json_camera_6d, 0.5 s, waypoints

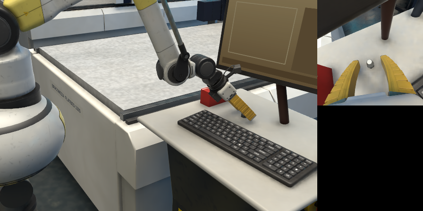R 311 22 1247, 67 57 48, 29 40 -87, 67. Camera 553, 1 -91 -41
{"arm": {"position": [0.311, 0.022, 1.247], "rotation": [0.689, -0.717, -0.104, 0.286, 0.401, -0.870], "gripper": 0.067}}

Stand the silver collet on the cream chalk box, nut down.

{"arm": {"position": [0.314, 0.025, 1.249], "rotation": [0.689, -0.718, -0.104, 0.286, 0.401, -0.870], "gripper": 0.027}}
